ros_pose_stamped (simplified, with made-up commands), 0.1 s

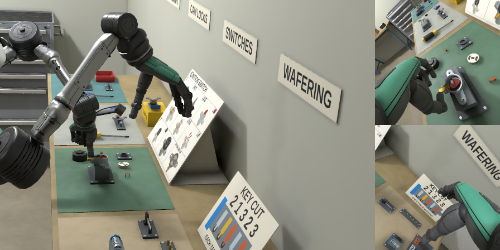R 456 -434 360, 0 0 -100, 100 0 0, 96, tips 15 -12 123, 21 106 124, 4 106 125, -13 107 122, -28 104 102. L 467 76 72, 8 4 -100, -22 -97 -6, 22, tips 17 -20 107, 17 -72 108, 7 -44 72, -10 -40 63, -22 -41 56. Base. Camera -86 -1634 762, 43 85 -31, 90 -44 7
right_pose: {position: {x: 0.4559, y: -0.4340, z: 0.3603}, orientation: {x: -0.707, y: -0.707, z: 0.000, w: 0.000}}
right_gripper: {position: 0.0960}
right_thumb: {thumb_x: 0.0150, thumb_y: -0.0120, thumb_z: 0.1231}
right_index: {index_x: 0.0211, index_y: 0.1056, index_z: 0.1242}
right_middle: {middle_x: 0.0040, middle_y: 0.1063, middle_z: 0.1253}
right_ring: {ring_x: -0.0125, ring_y: 0.1067, ring_z: 0.1216}
right_little: {little_x: -0.0281, little_y: 0.1044, little_z: 0.1022}
left_pose: {position: {x: 0.4671, y: 0.0763, z: 0.0721}, orientation: {x: -0.993, y: 0.113, z: -0.038, w: 0.026}}
left_gripper: {position: 0.0222}
left_thumb: {thumb_x: 0.0166, thumb_y: -0.0204, thumb_z: 0.1071}
left_index: {index_x: 0.0169, index_y: -0.0717, index_z: 0.1080}
left_middle: {middle_x: 0.0066, middle_y: -0.0436, middle_z: 0.0720}
left_ring: {ring_x: -0.0102, ring_y: -0.0404, ring_z: 0.0631}
left_little: {little_x: -0.0223, little_y: -0.0406, little_z: 0.0561}
base: {forward: 0.0000, left: 0.0000, turn_left: 0.000}

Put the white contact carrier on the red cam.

right_pose: {position: {x: 0.4564, y: -0.4338, z: 0.3602}, orientation: {x: -0.707, y: -0.707, z: 0.000, w: 0.000}}
left_pose: {position: {x: 0.5043, y: 0.0864, z: 0.0767}, orientation: {x: -0.992, y: 0.126, z: -0.025, w: 0.018}}
left_gripper: {position: 0.0281}
left_thumb: {thumb_x: 0.0156, thumb_y: -0.0174, thumb_z: 0.1061}
left_index: {index_x: 0.0166, index_y: -0.0762, index_z: 0.1072}
left_middle: {middle_x: 0.0066, middle_y: -0.0437, middle_z: 0.0740}
left_ring: {ring_x: -0.0102, ring_y: -0.0404, ring_z: 0.0651}
left_little: {little_x: -0.0223, little_y: -0.0406, little_z: 0.0581}
base: {forward: 0.0001, left: -0.0001, turn_left: 0.000}
